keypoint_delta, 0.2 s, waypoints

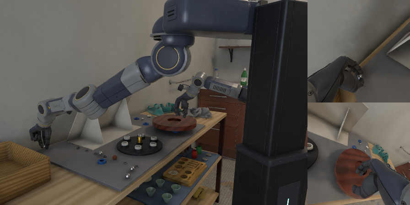R 158 321 1226, -1 100 0, -55 -1 84, 37, tips 15 21 124, 24 73 125, 6 73 125, -10 40 66, -21 39 59. L -508 418 997, 0 100 0, 75 0 -66, 13, tips 15 -32 124, 24 -60 125, 6 -61 124, -10 -40 63, -21 -39 57. Base. Camera 455, 0 20 98, 100 -1 0

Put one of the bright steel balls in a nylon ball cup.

R500500500500499499500499499t500500500i500500500m500501500r500500500l500500500 L514472492490501509509501491t501491498i499505498m500505498r500500497l501499498 B500500500
